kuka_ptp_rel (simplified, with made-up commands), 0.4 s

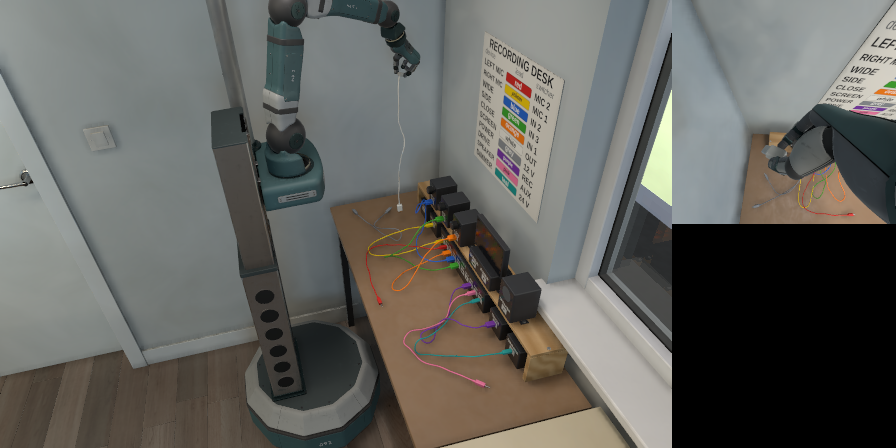R joints -27 5 107 44 62, 491 260 585, -18 50 -84, 84 -36 -40, 7, tips 15 32 124, 15 63 125, 7 45 63. Torso joints 802. Base. Camera -11 -1329 1219, 11 79 -60, 97 -21 -9

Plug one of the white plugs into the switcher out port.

PTP_REL {A1 -0.52, A2 0.28, A3 4.89, A4 -5.10, A5 -0.02}
GRIP(0.0)
